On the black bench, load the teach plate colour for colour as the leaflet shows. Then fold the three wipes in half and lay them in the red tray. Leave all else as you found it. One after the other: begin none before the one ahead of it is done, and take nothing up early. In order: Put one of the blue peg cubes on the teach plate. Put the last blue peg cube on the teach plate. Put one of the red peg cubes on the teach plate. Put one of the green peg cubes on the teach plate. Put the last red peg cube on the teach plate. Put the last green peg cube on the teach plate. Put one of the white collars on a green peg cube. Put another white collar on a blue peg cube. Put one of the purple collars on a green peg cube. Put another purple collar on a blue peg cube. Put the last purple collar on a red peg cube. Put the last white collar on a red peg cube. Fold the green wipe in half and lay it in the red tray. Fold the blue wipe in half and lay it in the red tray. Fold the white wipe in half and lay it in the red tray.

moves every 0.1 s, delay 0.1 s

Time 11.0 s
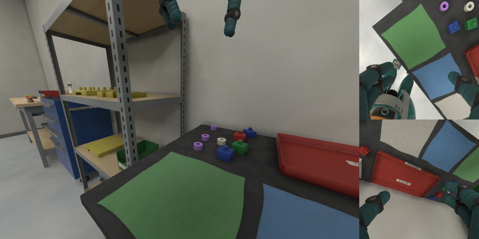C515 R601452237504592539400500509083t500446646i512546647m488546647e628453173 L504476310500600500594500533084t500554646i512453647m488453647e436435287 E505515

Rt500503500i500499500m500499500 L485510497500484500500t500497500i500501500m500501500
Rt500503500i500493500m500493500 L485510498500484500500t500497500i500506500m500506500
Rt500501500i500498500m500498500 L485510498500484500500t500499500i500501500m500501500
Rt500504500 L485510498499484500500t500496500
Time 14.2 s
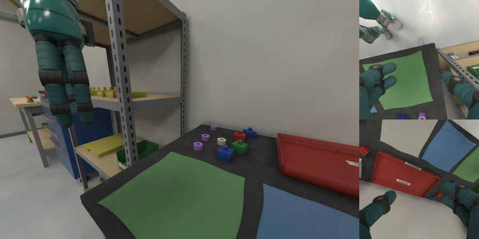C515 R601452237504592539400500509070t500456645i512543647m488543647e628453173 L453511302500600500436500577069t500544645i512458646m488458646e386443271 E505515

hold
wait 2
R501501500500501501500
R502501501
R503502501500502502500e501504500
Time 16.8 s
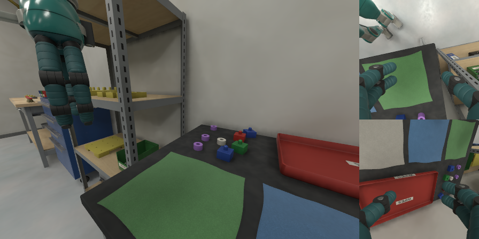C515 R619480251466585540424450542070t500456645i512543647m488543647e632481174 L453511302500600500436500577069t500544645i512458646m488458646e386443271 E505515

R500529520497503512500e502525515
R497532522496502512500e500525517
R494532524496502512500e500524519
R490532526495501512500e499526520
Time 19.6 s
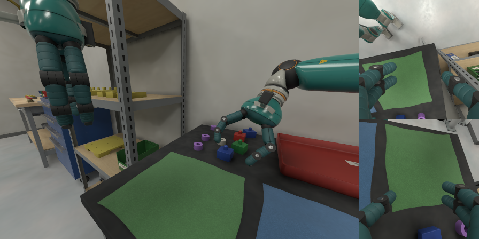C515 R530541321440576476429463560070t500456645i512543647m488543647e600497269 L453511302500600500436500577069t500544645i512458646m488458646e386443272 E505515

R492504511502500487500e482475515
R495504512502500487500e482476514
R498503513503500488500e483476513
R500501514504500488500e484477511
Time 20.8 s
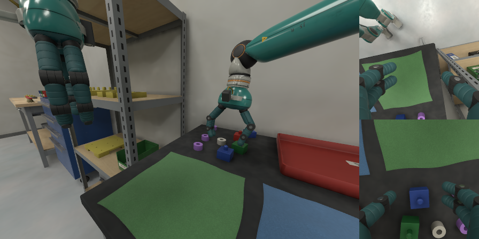C515 R533540340488599492420495559070t500456645i512543647m488543647e580468282 L453511302500600500436500577069t500544645i512458646m488458646e386443271 E505515

R507492510504502494500e492488501
R507492509504501495500e494490500
R506493508503501496500e495491500
R504496505502501496500e495494501
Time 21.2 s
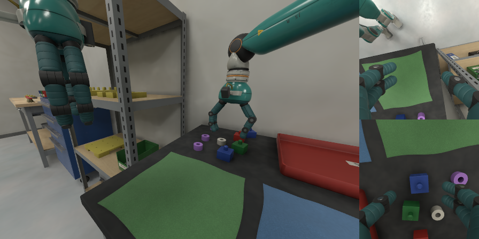C515 R536536344496600498420498561070t500456645i512543647m488543647e576463282 L453511302500600500436500577069t500544645i512458646m488458646e386443271 E505515

R503496504502501497500e497495501
R502496503e498495500
R501499501500500499500e498499500
hold
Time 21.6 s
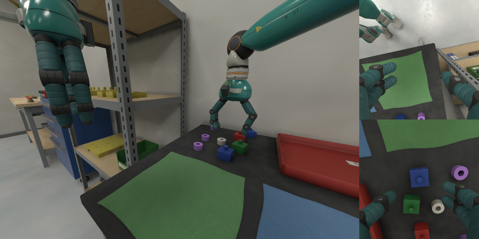C515 R537535346500600500421500562070t500456645i512543647m488543647e575460283 L453511302500600500436500577069t500544645i512458646m488458646e386443271 E505515

R500500500
hold
hold
R500504500
R500510500500499500500
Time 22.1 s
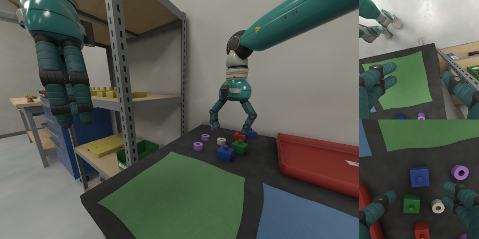C515 R537535346500600500421500561070t500456645i512543647m488543647e575460283 L453511302500600500436500577069t500544645i512458646m488458646e386443271 E505515

R499516500
R499520500500499500500
R499520500501499500500
R499518500501499500500
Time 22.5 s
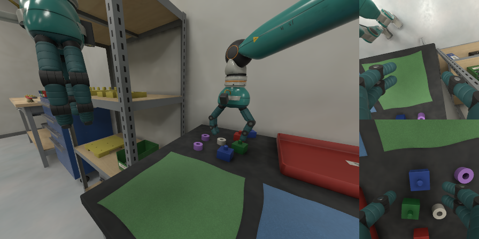C515 R537541346500600500420500560070t500456645i512543647m488543647e574464283 L453511302500600500436500577069t500544645i512458646m488458646e386443271 E505515

R499514500500499501500
R500510500
R500504500500499500500
hold
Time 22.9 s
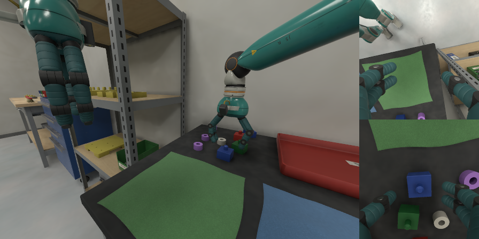C515 R537547346499600500419499559070t500456645i512543647m488543647e574467284 L453511302500600500436500577069t500544645i512458646m488458646e386443271 E505515

hold
R499503500t500504500i500496500m500496500
R499506500t500505500i500495500m500495500
R500509500t500505500i500495500m500495500
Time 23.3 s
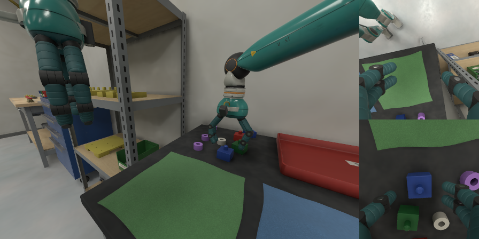C515 R537548346500600500419500559069t500456645i512542647m488542647e574468284 L453511302500600500436500577069t500544645i512458646m488458646e386443271 E505515

R500510500t500501500i500499500m500499500
R499510500t500507499i500495499m500495499
R499509500500501500500t500503500i500498500m500498500
R499508500t500507500i500495500m500495500
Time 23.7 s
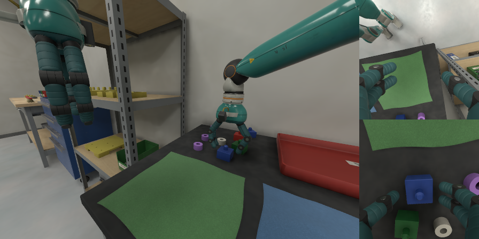C515 R536552346500600500419500559059t500461645i512538646m488538646e573470284 L453511302500600500436500577069t500544645i512458646m488458646e386443271 E505515

R500506500t500499500i500500501m500500501
Rt500498500
Rm500501500
hold
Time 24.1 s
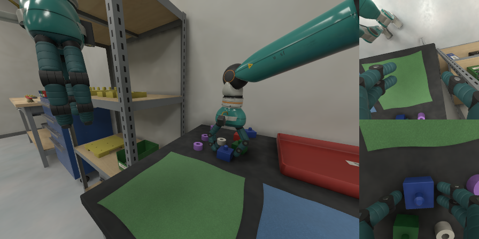C515 R536555346500600500419500559054t500464645i512535647m488535647e572472285 L453511302500600500436500577069t500544645i512458646m488458646e386443271 E505515

hold
Rt500505501i500494500m500495500
Rt500505500
Rt500505500m500495500
Rt500505500i500494500m500495500
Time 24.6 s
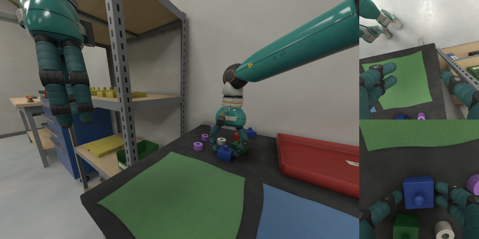C515 R536555346500600500419500559047t500467646i512531647m488532647e572472285 L453511302500600500436500577069t500544645i512458646m488458646e386443271 E505515

Rt500505500i500494500m500495500
Rt500505500i500494500m500495500
Rt500503499i500496499m500497499
Rt500511497i500491497m500492498
Rt500518494i500486495m500487496
Rt500521493i500484495m500485496
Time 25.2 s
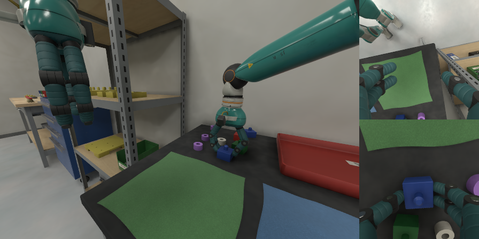C515 R536555346500600500419500559039t500471645i512527647m488528647e572472285 L453511302500600500436500577069t500544645i512458646m488458646e386443271 E505515

hold
hold
R499490500
R500479499
R501467497
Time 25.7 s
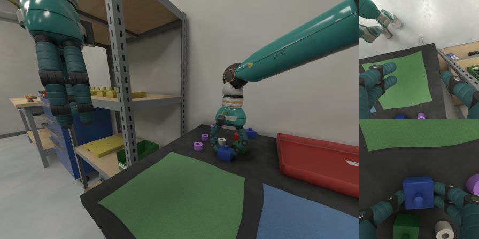C515 R536553346500600500419500559038t500471645i512527647m488527646e573471284 L453511302500600500436500577069t500544645i512458646m488458646e386443271 E505515

R501462493500499500500
R503467487500495500500
R506478480500490500500
R508486475500486500500
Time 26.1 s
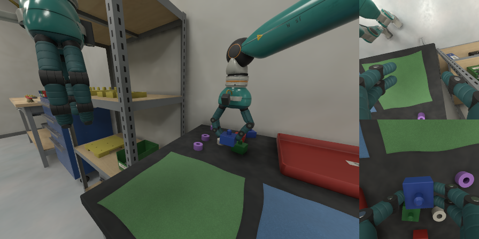C515 R537539343500600500418500557038t500472645i512527647m488527646e578461282 L453511302500600500436500577069t500544645i512458646m488458646e386443271 E505515

R509490472500484499500
R510492468500483499500
R510493466500483500500
R511492466500483500500
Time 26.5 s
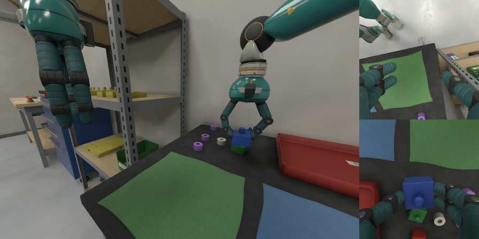C515 R540534332500600501408500539038t500472645i512527647m488527646e589454276 L453511302500600500436500577069t500544645i512458646m488458646e386443271 E505515

R511492465499483500500
R511493465499483499500e521488481
R511493466500484499500
R510493466500484500500
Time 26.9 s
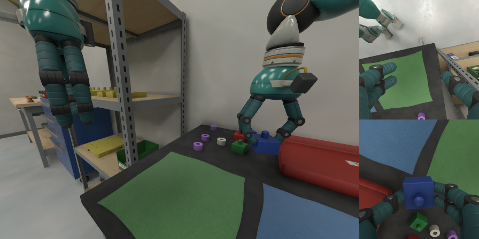C515 R546531315500600501401500510038t500472645i512527647m488527646e600449267 L453511302500600500436500577069t500544645i512458646m488458646e386443271 E505515

R510493466499483500500
R510493469499484500500
R509494472500486500500
R507495478500490499500
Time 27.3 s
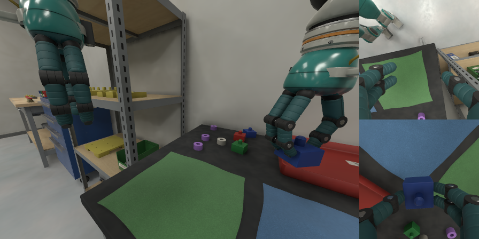C515 R550527300500600501401500486038t500472645i512527647m488527646e609447258 L453511302500600500436500577069t500544645i512458646m488458646e386443271 E505515

R505496485499493499500
R502498492499496500500
hold
hold
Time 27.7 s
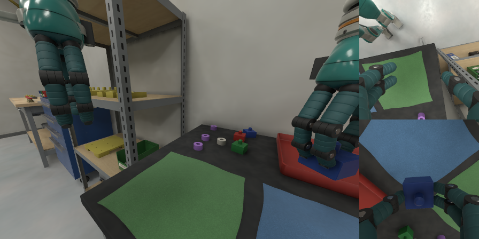C515 R553526293501600500403501474038t500472645i512527647m488527646e613446253 L453511302500600500436500577069t500544645i512458646m488458646e386443271 E505515

hold
B500500498
B500500493
B500500486
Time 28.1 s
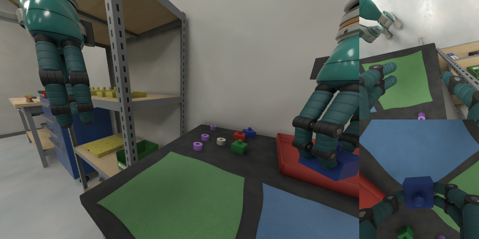C515 R553526293500600500403500474038t500472645i512527647m488527646e613446254 L453511302500600500436500577069t500544645i512458646m488458646e386443271 E505515

B501500478
B501500471
B501500464
B501500457
